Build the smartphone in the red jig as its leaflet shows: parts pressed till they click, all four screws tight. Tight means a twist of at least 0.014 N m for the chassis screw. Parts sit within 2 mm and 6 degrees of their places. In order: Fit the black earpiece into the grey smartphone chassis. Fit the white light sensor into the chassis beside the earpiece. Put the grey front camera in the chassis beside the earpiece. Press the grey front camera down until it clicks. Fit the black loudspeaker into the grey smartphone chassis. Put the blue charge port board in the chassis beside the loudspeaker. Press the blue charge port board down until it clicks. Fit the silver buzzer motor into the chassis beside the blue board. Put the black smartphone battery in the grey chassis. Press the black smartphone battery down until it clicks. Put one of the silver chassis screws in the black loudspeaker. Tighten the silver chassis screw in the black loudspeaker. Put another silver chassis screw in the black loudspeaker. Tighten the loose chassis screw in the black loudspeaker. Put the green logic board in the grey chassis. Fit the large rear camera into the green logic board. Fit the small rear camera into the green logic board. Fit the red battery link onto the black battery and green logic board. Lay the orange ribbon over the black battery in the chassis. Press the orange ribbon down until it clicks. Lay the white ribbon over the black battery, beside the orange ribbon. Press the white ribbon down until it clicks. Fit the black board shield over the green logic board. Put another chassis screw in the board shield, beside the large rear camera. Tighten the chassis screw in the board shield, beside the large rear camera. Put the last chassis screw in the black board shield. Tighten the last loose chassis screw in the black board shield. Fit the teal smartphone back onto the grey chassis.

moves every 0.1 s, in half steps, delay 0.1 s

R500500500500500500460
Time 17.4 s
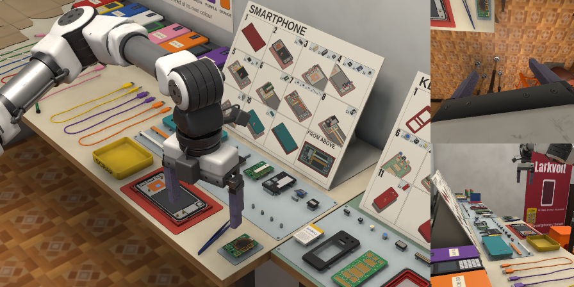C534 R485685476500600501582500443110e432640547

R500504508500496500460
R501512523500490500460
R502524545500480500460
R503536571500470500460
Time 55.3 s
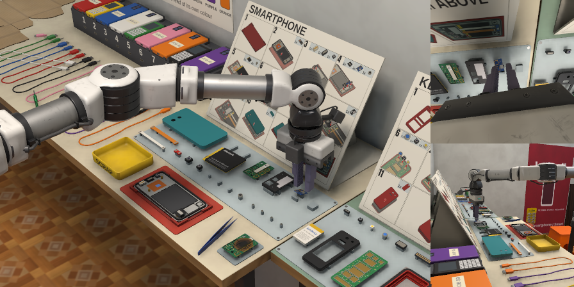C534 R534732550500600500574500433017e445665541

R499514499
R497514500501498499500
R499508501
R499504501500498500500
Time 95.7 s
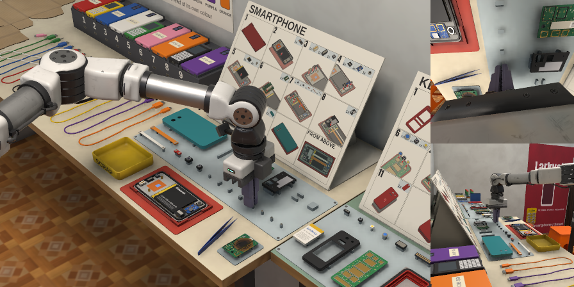C534 R506736543501600499564500577003e418666559

hold
hold
R499514499501500501509
hold
hold
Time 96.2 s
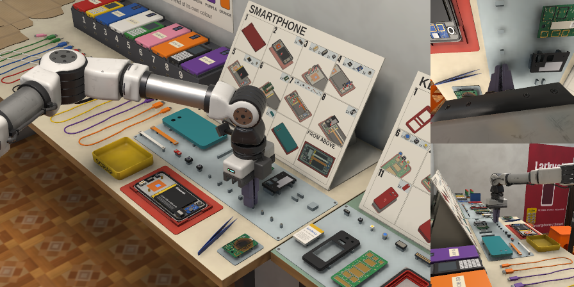C534 R506736543501600500564500577003e418666559

R499510499499500501500
R499506499
R499500499
R499496499
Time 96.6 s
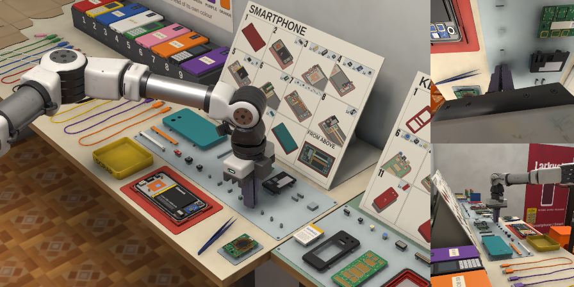C534 R506736543501600500564500577004e418666559

R499492499
R500490497
R501494499500500500497
hold
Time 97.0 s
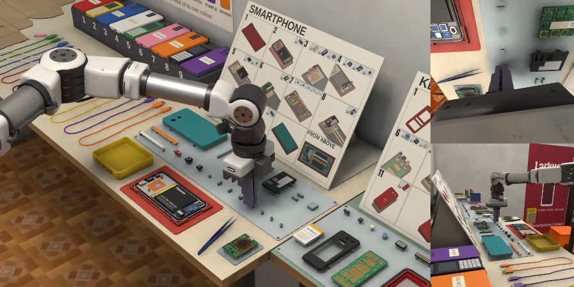C534 R506734542500600500564500577002e418665559

hold
hold
hold
hold
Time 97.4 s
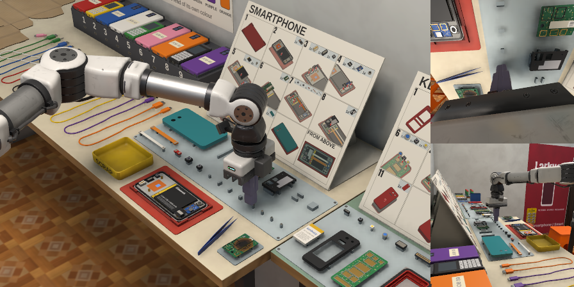C534 R506734542500600500564500577000e418665559

hold
hold
R499500501500500500513
hold
R499500501501500501500
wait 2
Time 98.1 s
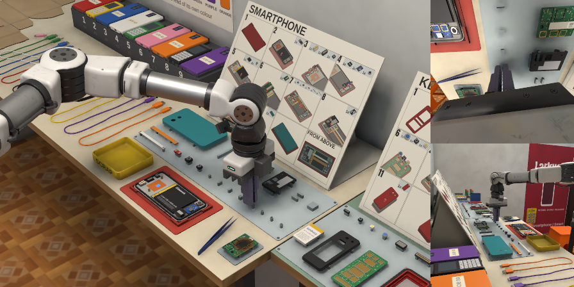C534 R506734543500600500564500577011e418665559

hold
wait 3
R501500501500530500500
R503500503500562500500
R506502503500580500500
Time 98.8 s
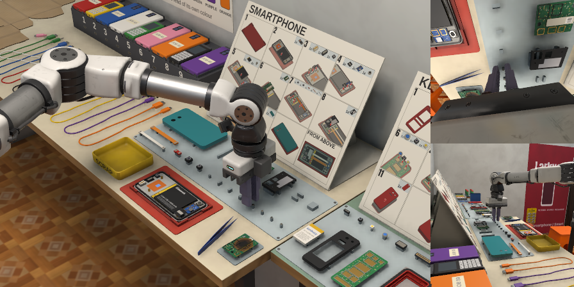C534 R506734543500600500573500568013e418664559

R504502501500576500500
R501502501500550500500
hold
hold
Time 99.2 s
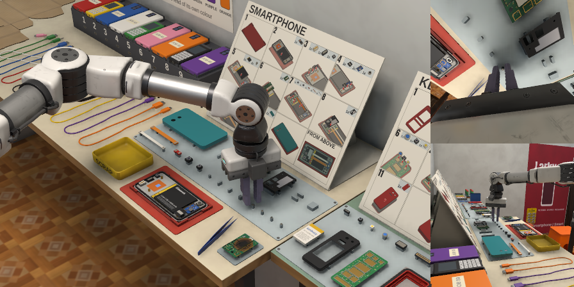C534 R506735543500600500595500531013e418664559

hold
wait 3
R501502501500498500495
R501502501500496500500
hold
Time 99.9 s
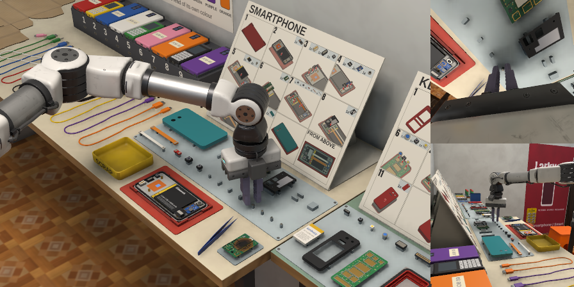C534 R507735543500600500595500532013e418665559

R500502500
hold
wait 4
R500504500500502500500
R500508500500504500500
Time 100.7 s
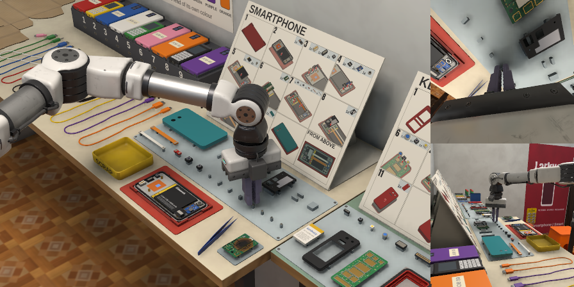C534 R507735543500600500594500533006e419665559

R500512500
R500510500
R500512500
hold
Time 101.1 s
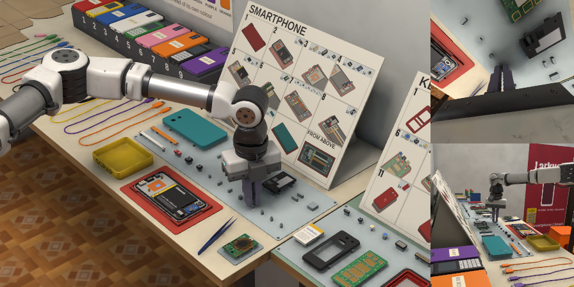C534 R507736543500600500595500532006e419665559

hold
R500512500500500500497
hold
hold
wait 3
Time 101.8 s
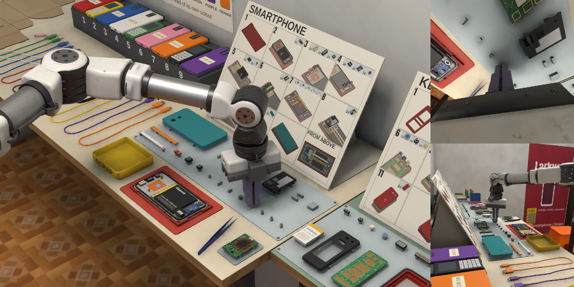C534 R507736543500600500595500531003e418665559

hold
R500512500500500500509
hold
hold
hold
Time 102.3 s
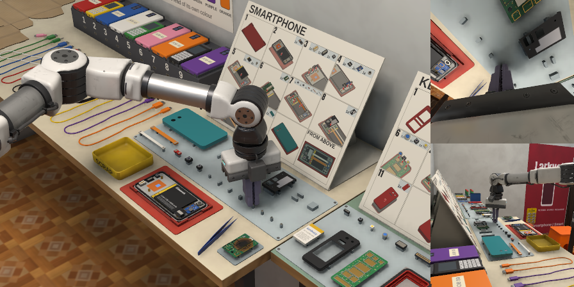C534 R507736543501600500595499531003e418665559

R500512500500500500509
hold
hold
R499508501
R500504500501500501509
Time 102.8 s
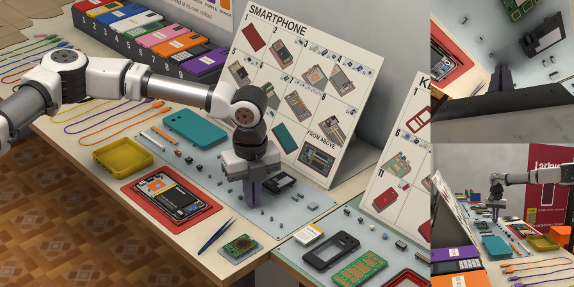C534 R507736543501600500595499531003e418665559

R500498500
R500494500
R501490501
R501490501
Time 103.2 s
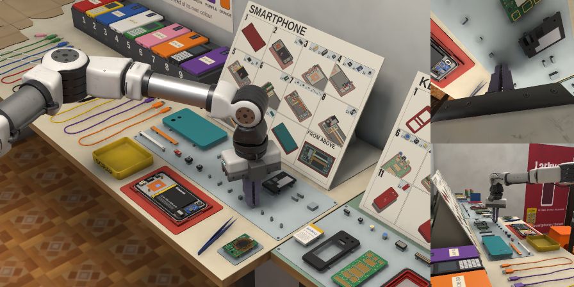C534 R507735543500600501595500531004e418665559

R500494500
hold
hold
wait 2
R500486500500496500500
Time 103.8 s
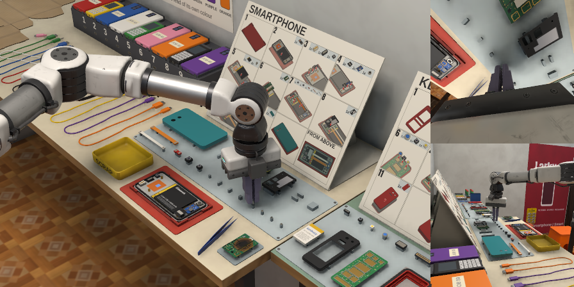C534 R507734543500600501595500531004e418664559

R496474499500486500500
R484474497500458500500
R473486494499426499500
R466496493499404499500
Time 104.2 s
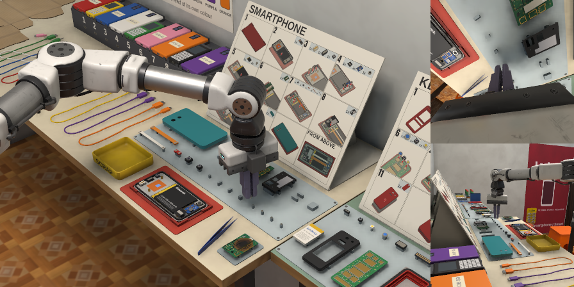C534 R505730543500600501587499549004e417662559

R462500495499396499500
R460502493500394500500
R460500493500392500500e465502512
R463500493499392499500e467500510
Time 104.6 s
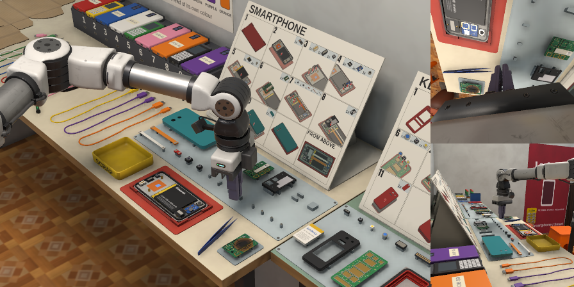C534 R497730542501600501534499594004e410660562

R461500492499392499500e464498510
R461502492499392499500
R461500492499390499500
R461502492499390499500
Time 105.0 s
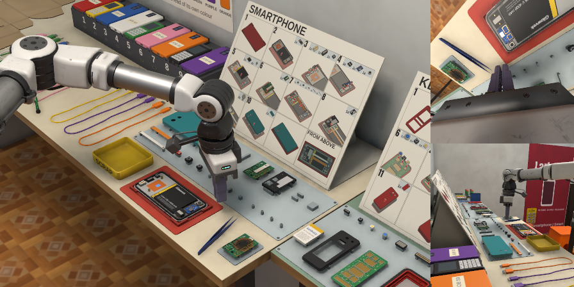C534 R489730540501600501461500592004e403660564

R462500495499392499500
R462500495499392499500
R461500492499392499500
R461502492499392499500
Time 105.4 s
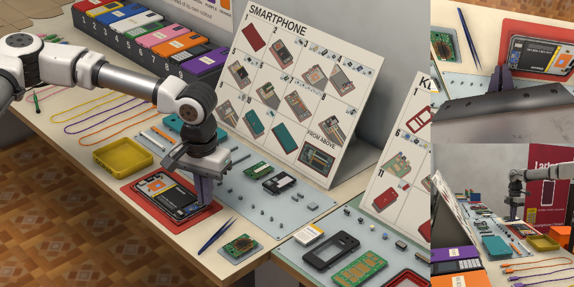C534 R481730539502600501405501531004e395659566

R461502492499392499500
R463502493497396500500e470504503
R467504494497406500500e473508503
R477512495499434499500
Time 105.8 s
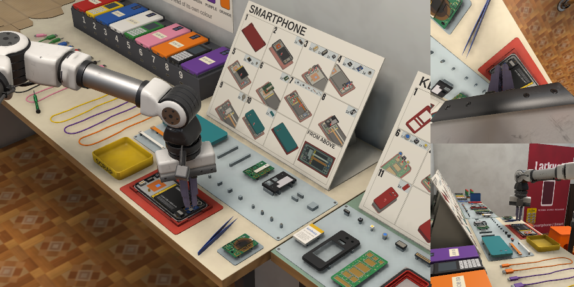C534 R474730537502600502405502469004e390658566

R486518498500464500500
R494516497500486500500
hold
hold
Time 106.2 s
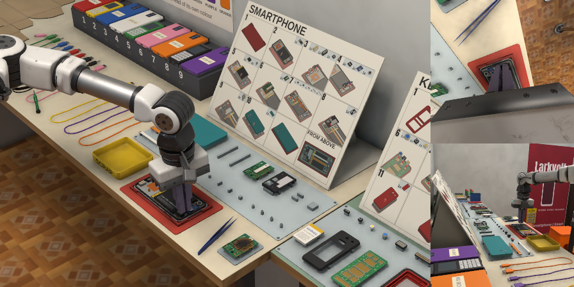C534 R471733537502600502415502447004e387660566

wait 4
R500502500499494501500
R501504499496490502500
R501504499
R501502499499496501500
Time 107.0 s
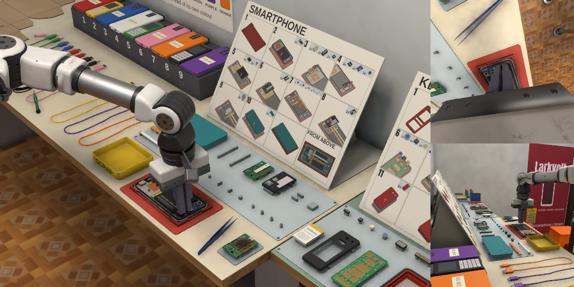C534 R472733537501600501417501444004e387660566

R500500500
hold
hold
R499500501501518499500
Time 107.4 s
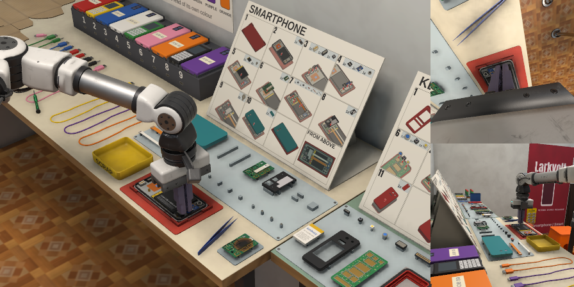C534 R472734537500600500418500443004e387661566

R497500500501532499500
R497500500500528500500
hold
hold
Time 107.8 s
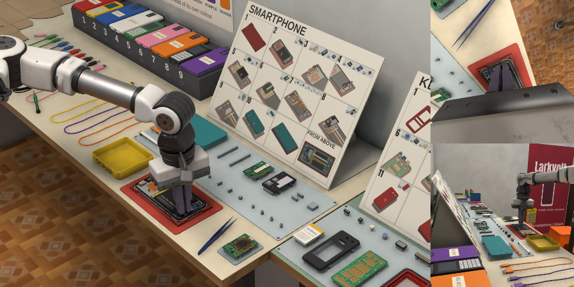C534 R471734537501600500410501456004e387660566

hold
R501500499500504500500
R501500496500508500500
R500500497500508500500
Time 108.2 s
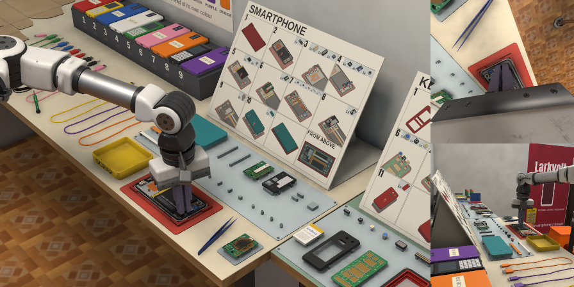C534 R471734537501600500409501458004e387660566

hold
hold
hold
R501500501500486500500
R501500501500472500500
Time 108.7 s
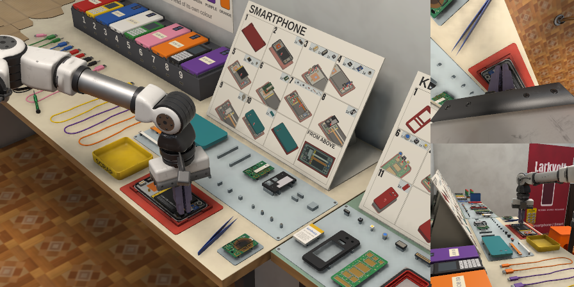C534 R471734536501600500408501461004e387660566

R501500501500476500500
hold
hold
hold
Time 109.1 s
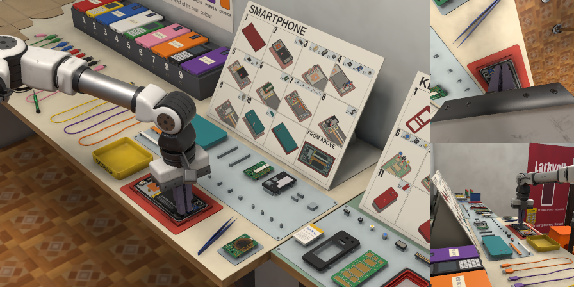C534 R472734537501600500414501449004e387660566

R500500500500494500500
R500500500500490500500
R500502500500492500500
R500504500
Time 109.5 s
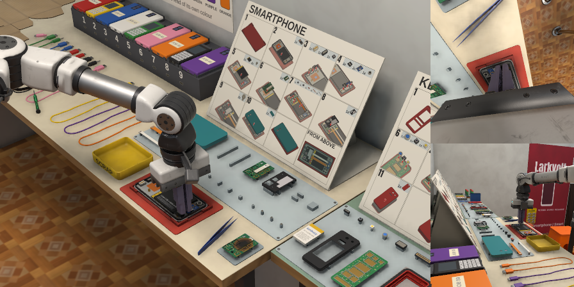C534 R472734537501600500417501445004e387660566

hold
R500504500
hold
hold
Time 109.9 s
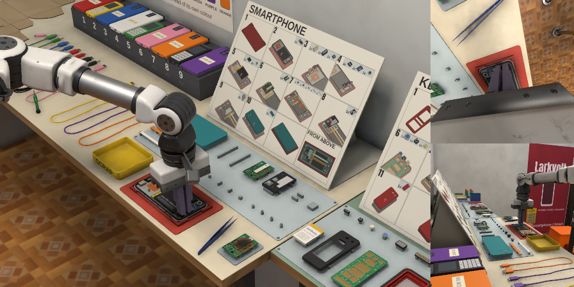C534 R472734537501600500417501444004e387661566

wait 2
R500500500500508500500
R499500499501546501500
R496500499501588501500
R496500499501614501500
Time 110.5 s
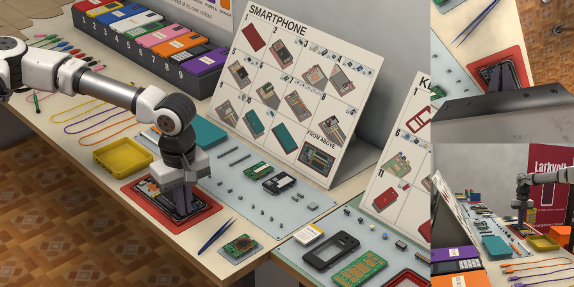C534 R471734536500600501408500462004e388660566

R494500500500618500500
R496500502500620500500e492498500
R496500502501620499500
R497500503503620500500
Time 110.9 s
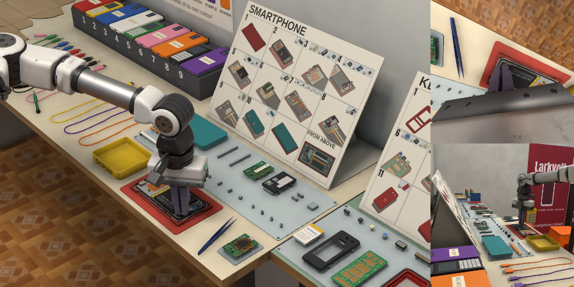C534 R470734537500600501409500542004e386659566

R499500504501620501500
R500500506501622501500
R500500506500622500500
R502500504500620500509
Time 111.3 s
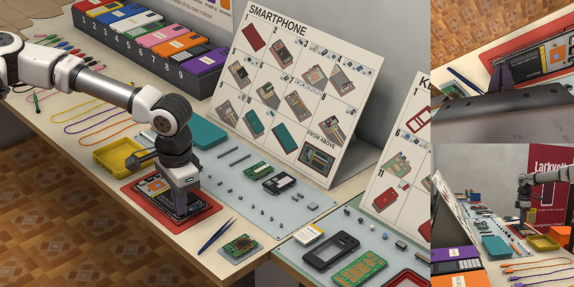C534 R469735537500600501460499592004e386658566

R502500504500620500500
R504500504501620499500
R504500504500620500500
R504500504501620501500
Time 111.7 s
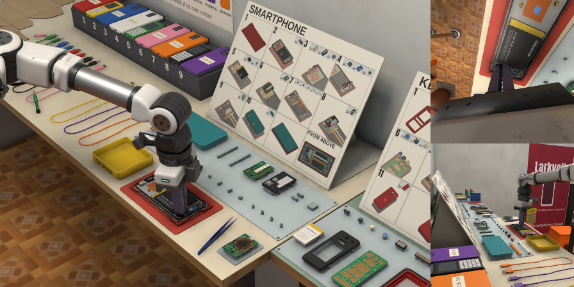C534 R470735538501600501541499591004e385657566

R504500504501620501500
R506500503501620499500e503504500
R507500501501620499500
R507500501501620499500
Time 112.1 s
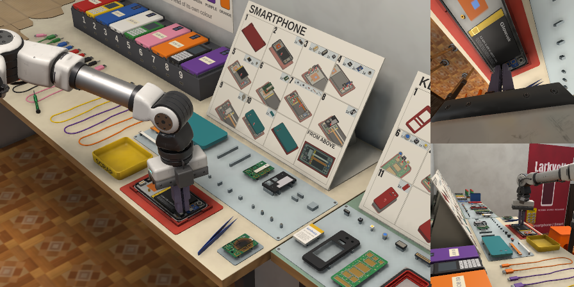C534 R470735539501600500595499531004e386657566

R508500500503620500500
R507500498503620500500
R507500498503622500500
R507500495500622500500e501506501
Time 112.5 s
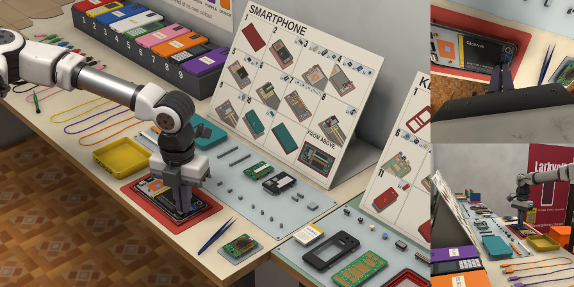C534 R471735539501600500587499451004e387657566

R507500495500620500500e501508501
R505500494500620500500
R504500493501614499500
R503498494501574499500
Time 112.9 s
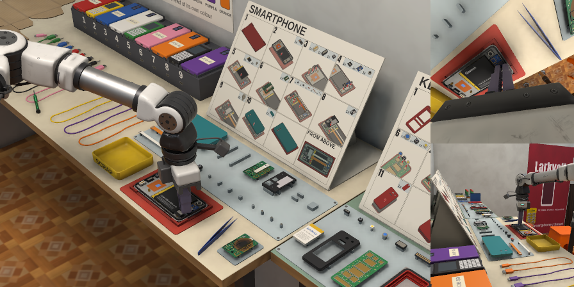C534 R472735538500600500522500403004e388658566

R501500496500532500500
hold
hold
R500500497499498499510
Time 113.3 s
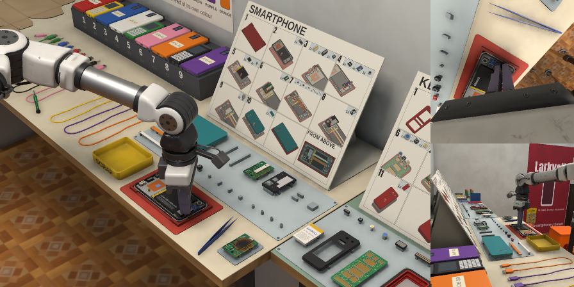C534 R472734538500600500489500401004e389657566

R500500497499498499505
hold
hold
hold
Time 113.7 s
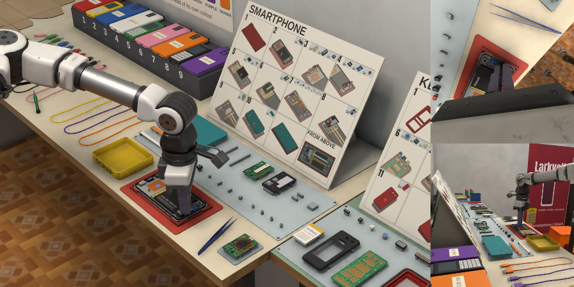C534 R472734537501600500489500401008e388657566

hold
hold
R499496501
R499494501500492500500
R494496500500452500500
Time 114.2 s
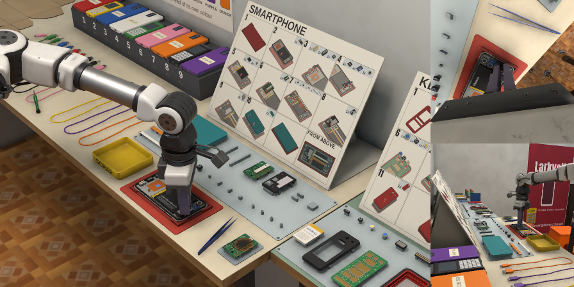C534 R472734537501600500490500401008e388657566

R492500500499408501500
R492500500499380501500
R497500500499374501500
R501500499499374499500
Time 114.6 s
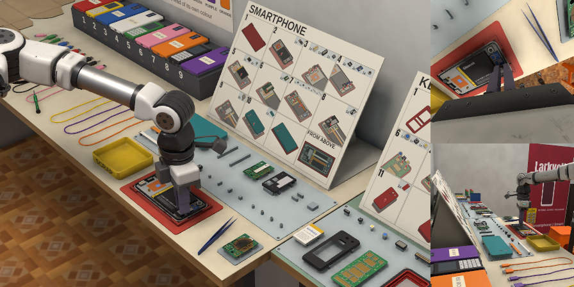C534 R471734537500600500550499414008e387657566

R501500499499374499500e500506500
R500500500499374499500
R500500500497374500500
R501500501499374499500
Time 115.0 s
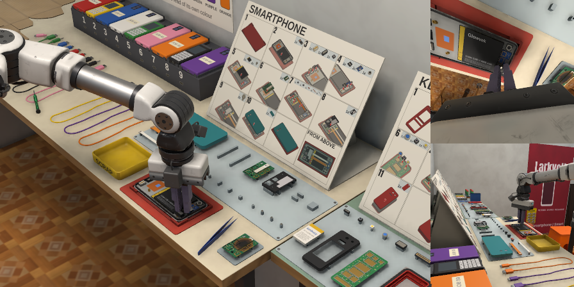C534 R471734537501600500598499483008e387657566

R501500501499374499500
R500500500499374499500
R500500500497374500500
R500500500497374500500
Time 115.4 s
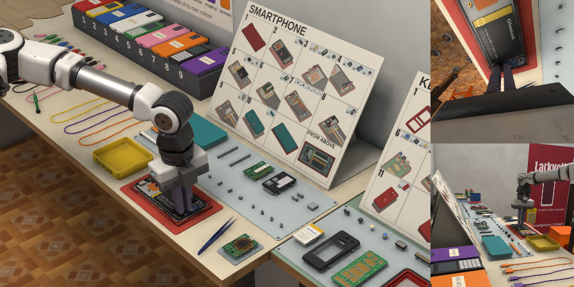C534 R471734537502600500577498564008e386657566

R501500501500374500500e499506501
R500500500500376500500
R500500500499376499500
R499500501499374499500
